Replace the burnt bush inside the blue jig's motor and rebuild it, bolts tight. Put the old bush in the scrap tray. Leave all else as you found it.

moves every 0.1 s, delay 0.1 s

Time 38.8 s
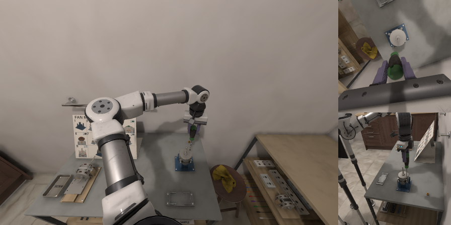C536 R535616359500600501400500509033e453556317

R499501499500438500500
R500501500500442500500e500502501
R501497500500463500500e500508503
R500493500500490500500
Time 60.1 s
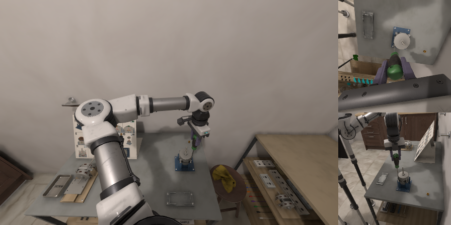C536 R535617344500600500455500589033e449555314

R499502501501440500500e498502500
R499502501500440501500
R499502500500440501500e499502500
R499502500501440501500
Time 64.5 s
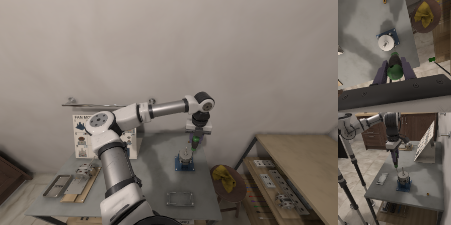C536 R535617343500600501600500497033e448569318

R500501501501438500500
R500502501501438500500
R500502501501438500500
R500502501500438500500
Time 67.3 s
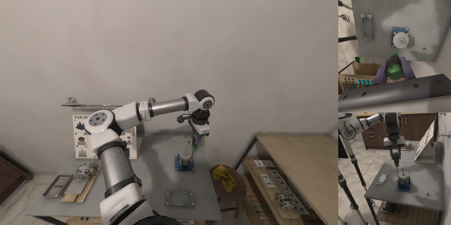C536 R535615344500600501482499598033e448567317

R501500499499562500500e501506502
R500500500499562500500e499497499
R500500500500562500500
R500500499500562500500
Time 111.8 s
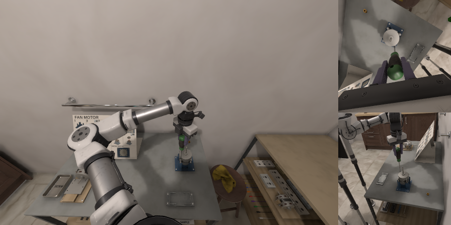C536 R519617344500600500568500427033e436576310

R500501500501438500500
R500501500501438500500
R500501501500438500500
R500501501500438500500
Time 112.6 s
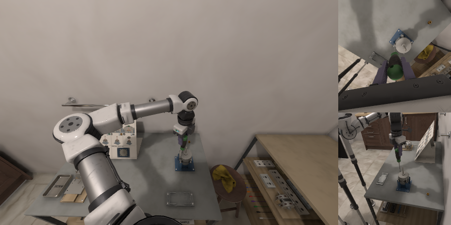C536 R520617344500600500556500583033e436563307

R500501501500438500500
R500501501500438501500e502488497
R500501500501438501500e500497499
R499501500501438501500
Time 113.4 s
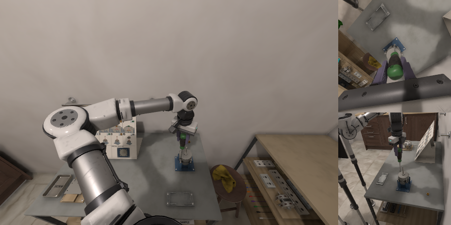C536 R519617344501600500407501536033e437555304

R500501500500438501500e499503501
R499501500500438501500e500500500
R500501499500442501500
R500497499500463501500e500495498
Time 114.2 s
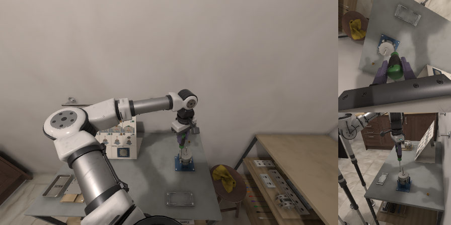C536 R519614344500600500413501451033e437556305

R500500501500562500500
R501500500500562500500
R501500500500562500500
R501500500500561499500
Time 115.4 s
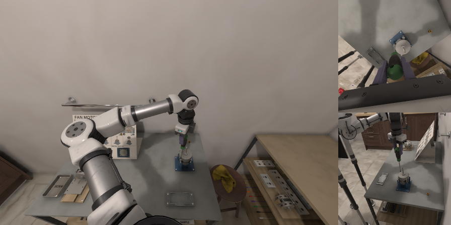C536 R520615344500600501557499582033e436570309

R500500500499562500500e501497500
R500500500500562500500
R500500499500562500500e499498499
R500500499500562500500e500496499
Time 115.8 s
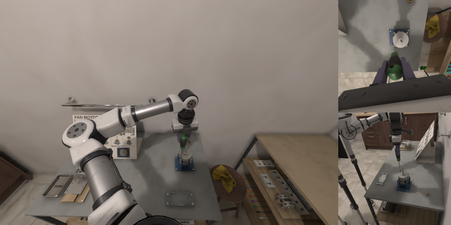C536 R519615344500600501600500507033e436571309

R499500500500562500500
R499502500500562499500
R500504500500558500500
R500505500500537500500
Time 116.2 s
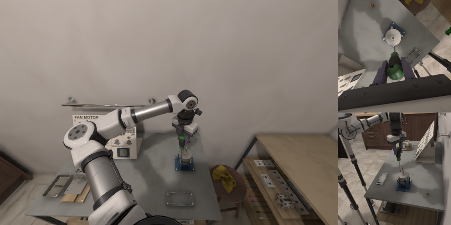C536 R519615343501600500568500426033e436573309

R500504500500514500500
hold
R500502500
hold
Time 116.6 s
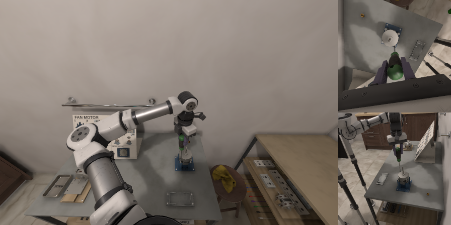C536 R519617344500600501550500413033e436576310

hold
R500501500500475500500
R501501501500450500500
R501501501500439500500
R501501501500438500500
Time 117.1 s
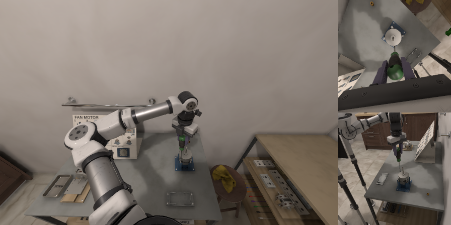C536 R519617344500600500583500444033e436574310

R500501501500438500500
R500501501501438500500
R500501501501438500500
R500501501501438500500
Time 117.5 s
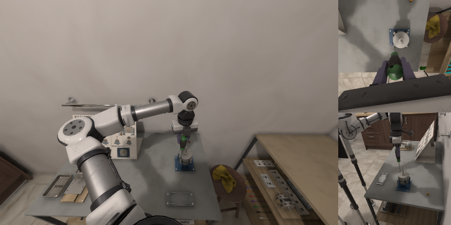C536 R519616344500600500595500530033e436567308

R500502501501438500500
R500502501500438500500
R500502501500438501500
R500502501500438501500e502488497
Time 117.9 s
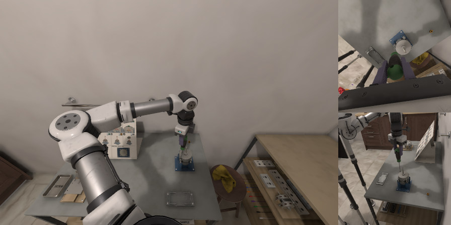C536 R519616344501600500536500593033e437560306

R500502501501438501500e500495498
R499502501501438501500
R499502501501438501500e499500499
R499502500501438501500
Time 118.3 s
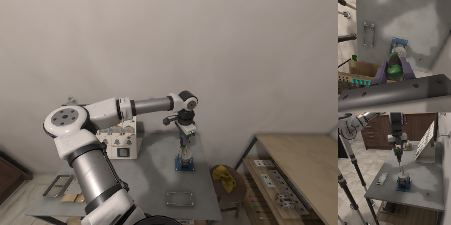C536 R519616344500600500450500586033e437555305

R499502500501438501500e497504500
R499502500500438500500e499502500
R499502500500438501500e498505501
R499502500500438501500e499502500
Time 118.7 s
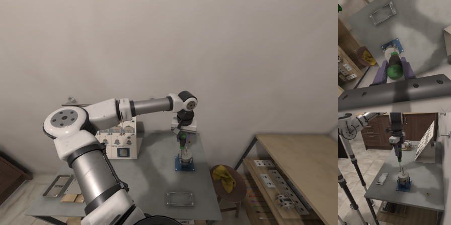C536 R519616344501600500401501514033e437556305

R499502499500438501500e500496498
R499501499500442501500e499501500
R500497500500463501500
R500494500500490500500
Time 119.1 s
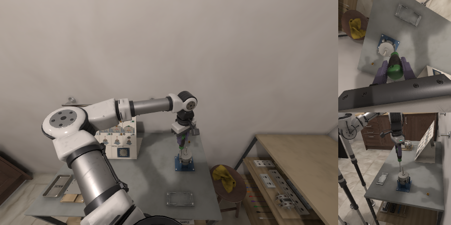C536 R519616344501600501423501436033e437556304

R500494500500523500500
R500497500500548500500e498518506
R500499501500560500500e499517506
R500500501500562500500
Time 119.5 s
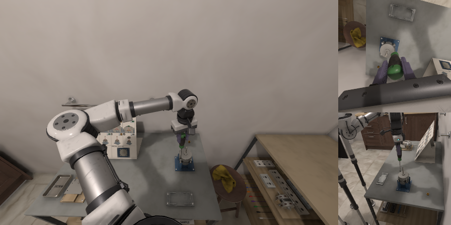C536 R519615344500600500404500471033e436559305

R501499500500562500500
R501500500500562500500
R501500500500562500500
R501500500500561499500
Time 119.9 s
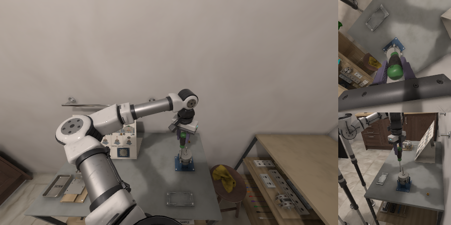C536 R519614344500600501418500557033e436565308

R501500500499561500500
R500500500500562500500e500503501
R501500500500562500500e501496500
R500500499500562500500
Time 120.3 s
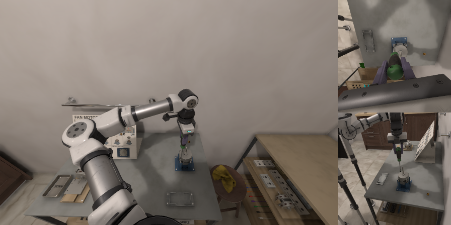C536 R519615344500600501493499600033e436570309

R501500499500562500500e500503501
R500500499499562499500e499496498
R500500499499562500500
R500500499500562500500e499499499
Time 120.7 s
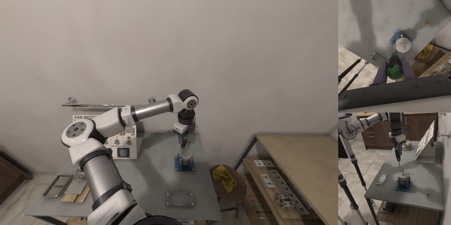C536 R519615344500600500574500568033e436570309

R500500500500562500500e499497499
R499499500500562500500
R500500500500562500500e499502500
R500501499500562500500e500497499
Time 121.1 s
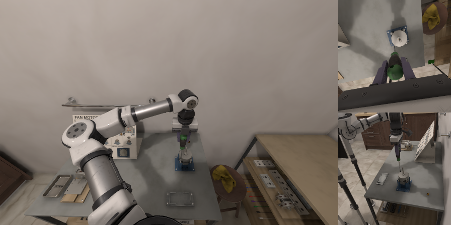C536 R519615344500600500600500496033e436571309

R499502499500562500500
R499502500500558500500
R500504500500537500500
R500505500500514500500
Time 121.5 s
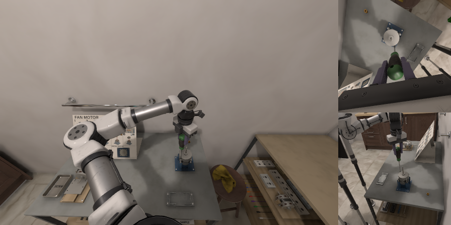C536 R519616343500600501554500416033e436573309

hold
hold
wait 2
R500501501500475500500
R501501501500450500500
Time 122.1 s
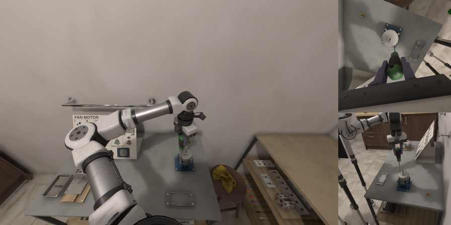C536 R519616343500600501550501413033e436574310

R501501501500439500500
R501501501500438500500
R500501501501438500500
R500502500501438500500
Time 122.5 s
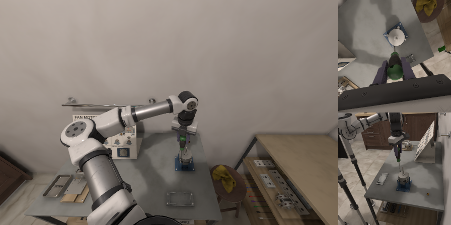C536 R519616344500600500597500474033e436569309

R500502501501438500500
R500502501500438500500e502479494
R500502502500438500500
R500502501501438501500
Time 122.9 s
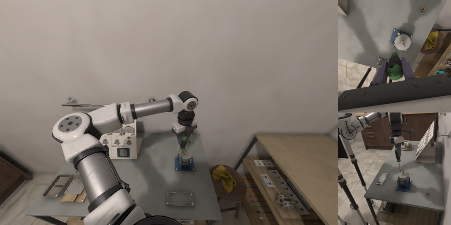C536 R520616344500600500580500560033e437561306

R500502501501438501500e501493498
R499502501501438501500e499499499
R499502501501438500500e499500499
R499502501501438500500e499501499
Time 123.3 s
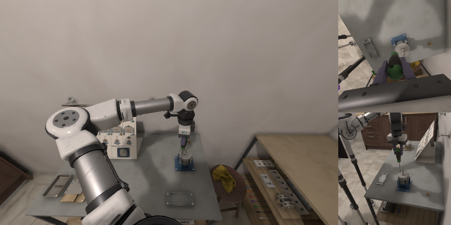C536 R520616344500600500503500600033e437556305

R499502500501438501500e501497499
R499502501500438501500e500502501
R499502500500438501500
R499502500500438501500e498503500
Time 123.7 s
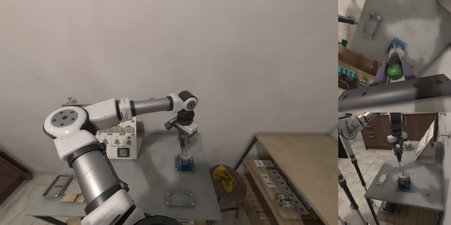C536 R519616344501600500424500565033e437556305

R499502500501438501500e499502500
R499502500500438501500e499504501
R499502500500438501500e500500500
R499501499500442501500
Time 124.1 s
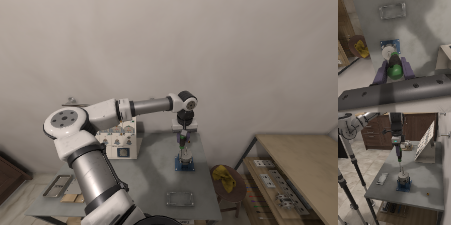C536 R519616344501600500402501481033e437556305

R499497499500463501500
R500494500500490501500e503487496
R500494500500523500500e501499500
R500497501500548500500
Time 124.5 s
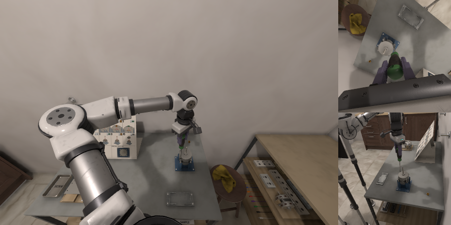C536 R519615344500600500425500433033e437552303

R500499501500559500500
R501500501500561499500
R501500500500562499500
R501500500500562500500
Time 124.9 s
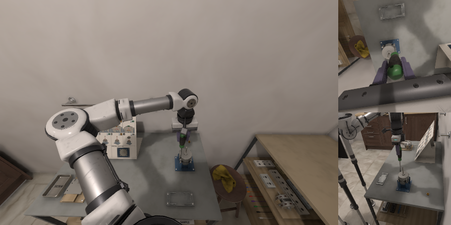C536 R519614344500600500400500504033e436559305

R501500500500562500500
R501500500500562500500
R501500500500562500500
R500500500500562500500
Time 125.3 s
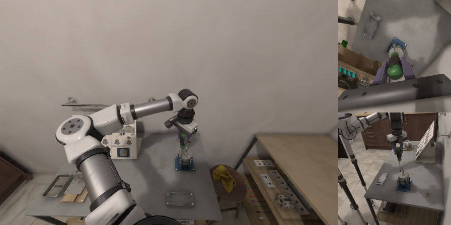C536 R519614344500600500441500581033e436566308

R500500499500562500500e500504501
R500500499500562500500e500500500
R501499499500562500500
R501500499499562499500e501498500
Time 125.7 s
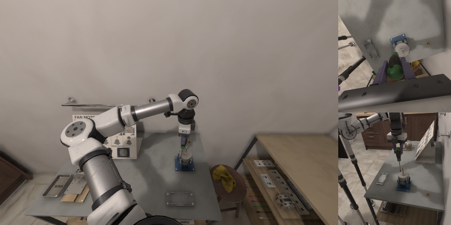C536 R519614344500600501526499596033e436569309

R500500500499562500500e500495499
R499500500500562500500
R500500499500562500500e499502500
R500500499500562500500e498497498
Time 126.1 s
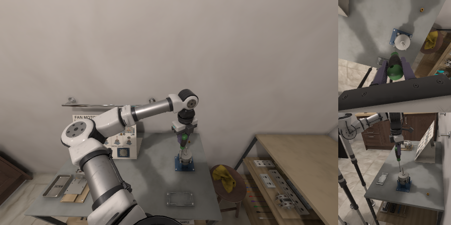C536 R519614344500600500592500539033e436571309

R500500499500562500500
R500500500500562500500
R499502500500562500500
R499503500500558500500
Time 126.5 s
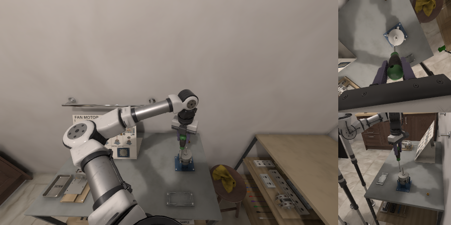C536 R519615344500600501588500452033e436572310

R500504500500537500500
R500505500500514500500
hold
hold
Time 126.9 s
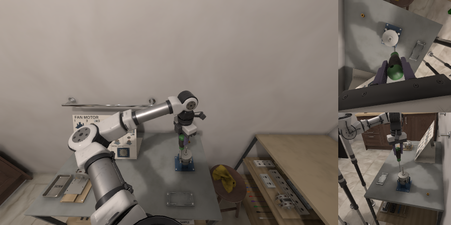C536 R519616343500600501550500413033e436577310

hold
R500502501500475500500
R501502501500450500500
R501501501500438500500
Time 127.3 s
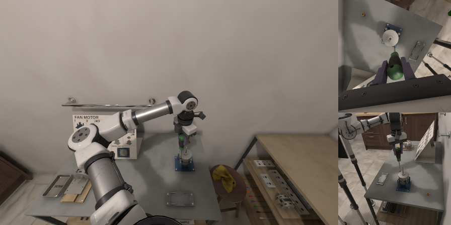C536 R519616344500600501560500420033e436576310

R501501501500437500500
R500501501500438500500
R500501500501438500500
R500501500501438500500
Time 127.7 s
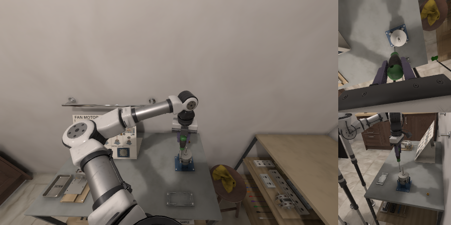C536 R519616344500600500600500497033e436570309

R500501501500438500500
R500501502500438500500
R500501501500438501500
R500501501501438501500
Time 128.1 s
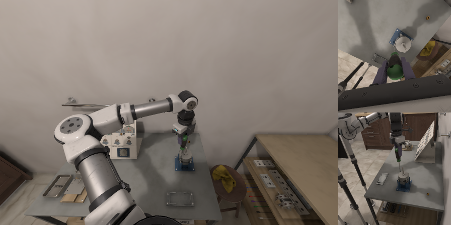C536 R519616344500600500565500576033e436563307

R500501501501438501500
R499501501501438500500e501489496
R499501501501438500500e499498498
R499501501501438501500
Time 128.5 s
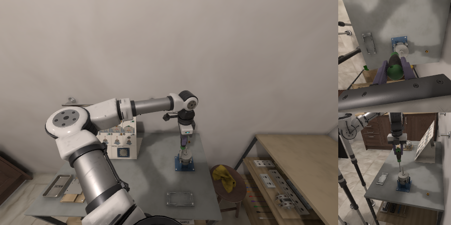C536 R519616344500600500481500598033e437556305

R499501500500438501500e500500500
R499501500501438501500e498501499
R499501500501438501500e498506501
R499501500500438501500e500500500
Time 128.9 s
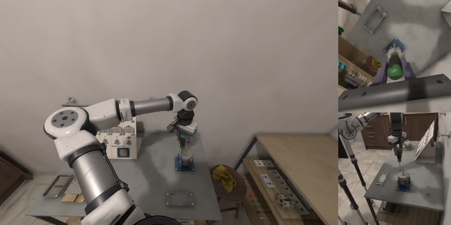C536 R519616344501600500411500546033e437556304

R499501500500438501500e500500500
R499501500500438501500e500500500
R500501500500438501500e500499500
R500501500500439501500e499501500
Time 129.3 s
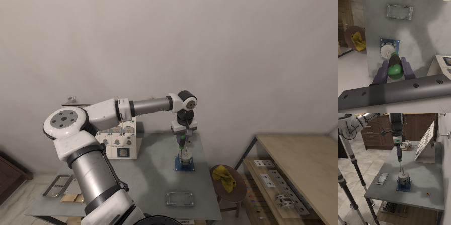C536 R519616344501600500409501459033e437556304

R500501499500440501500
R500501499500441501500e502487496
R500501499500445501500
R500501500500464500500
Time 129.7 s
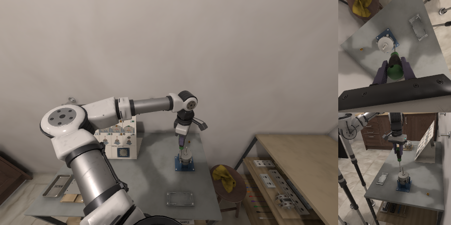C536 R519616344500600501472501404033e437553304

R500501500500486500500
hold
hold
R499495500
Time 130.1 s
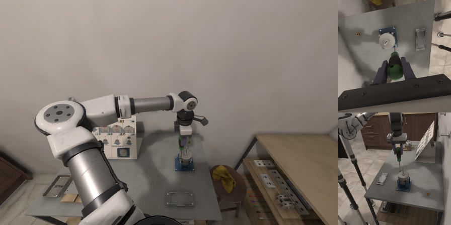C536 R519616344501600501504501400033e438550302

R499489501500504500500
R499486501500524500500
R499488501500546500500
R498493502500557500500e495522507
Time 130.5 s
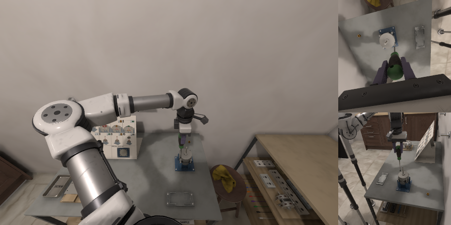C536 R519613344501600501491501400033e437550302

R498498503500559500500
R497500504500559500500
R496500505500558500500
R495500507500558500500
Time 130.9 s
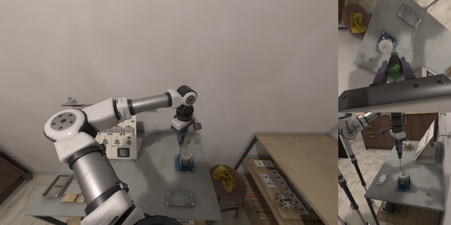C536 R518611345500600500420500440033e436559305

R495500509500559500500
R496500510500559500500
R498500510500559499500e502508504
R499500511500559500500e502503503
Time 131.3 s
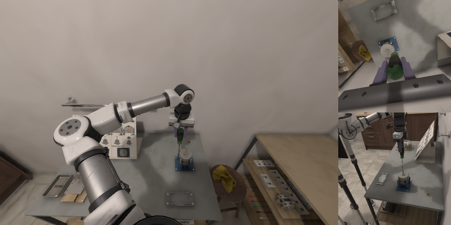C536 R516611348500600501402500520033e435566307

R500500512500558500500e504504505
R502500512500558500500e506502506
R503500512500559500500e505496504
R504500510500559500500e507499506
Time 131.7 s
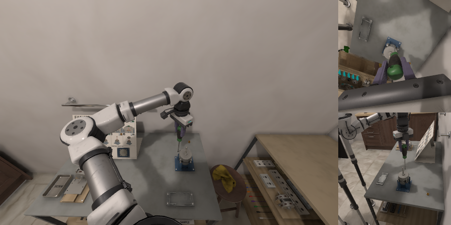C536 R516611353500600500450500587033e437568309

R505500509500559500500e506506507
R506500508500559499500e507498505
R506499506500559500500e506496504
R505499504500558500500e505503505
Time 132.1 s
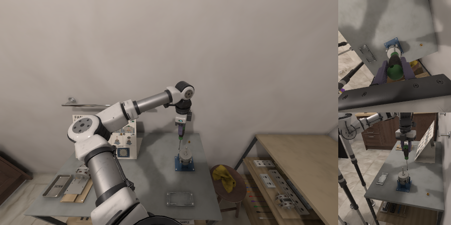C536 R518611357500600500533499594033e440567311

R505500503500558500500e504506505
R503501503500559500500e503495501
R502501501500559500500
R501504500500559500500
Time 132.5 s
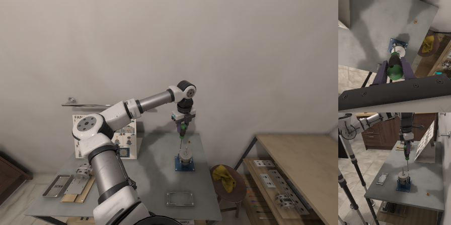C536 R520611359500600501593500537033e442567313

R500508500500559500500
R499510500500558500500
R499510499500554500500
R500509500500535500500
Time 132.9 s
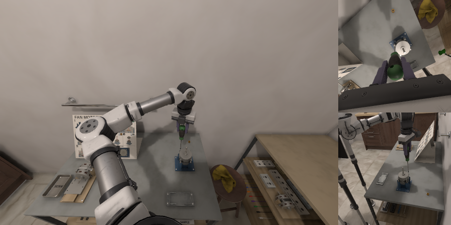C536 R520614359500600501589500455033e442572314

R500508500500514500500
hold
R500502500
hold
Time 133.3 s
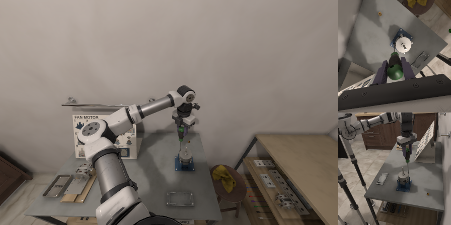C536 R520617359500600501571500429033e442575314

hold
R500502500500476500500
R501502501500451500500
R501502501500440500500
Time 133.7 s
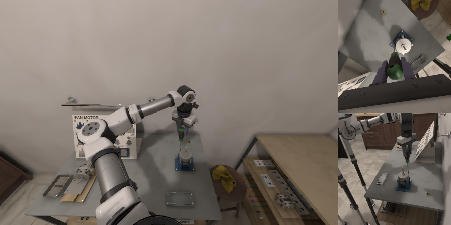C536 R520617359500600501585500447033e442575314

R500502501500439500500
R500501501500439500500
R500501501500439500500
R500501501501439500500
